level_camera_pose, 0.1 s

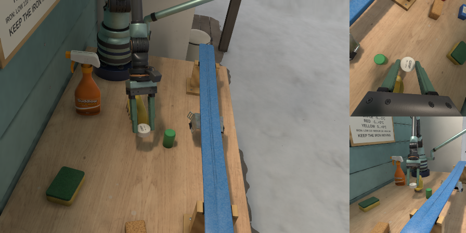R 1 646 702, 16 86 -48, -89 -8 -44, 41. Camera 735, 9 64 76, 99 -14 0
R500661425516586452411492456041

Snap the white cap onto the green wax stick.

R513659430521586454416492446031
